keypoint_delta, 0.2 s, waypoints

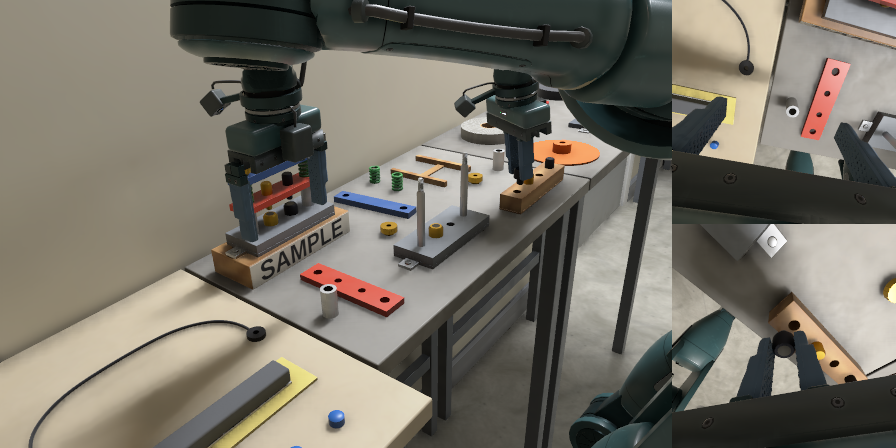R 283 379 910, 13 99 4, -32 0 95, 22. L -85 304 645, 0 100 0, 66 0 75, 110. Base. Camera 456, -3 45 89, 100 7 0

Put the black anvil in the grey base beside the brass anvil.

R490480460493500521507500479 L499500500 B499500500
